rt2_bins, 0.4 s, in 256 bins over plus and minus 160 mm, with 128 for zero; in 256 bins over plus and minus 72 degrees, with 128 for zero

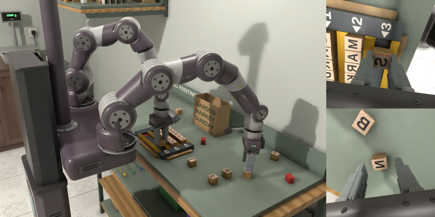R 530 -320 877, 0 0 -100, 62 78 0, 52. L 339 3 879, 0 0 -100, -100 0 0, 29. Base. Camera -261 -966 1526, 49 78 -40, 85 -53 2

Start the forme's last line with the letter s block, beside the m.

0 128 128 128 128 128 128 114 127 122 123 126 128 128 255 128 128 128
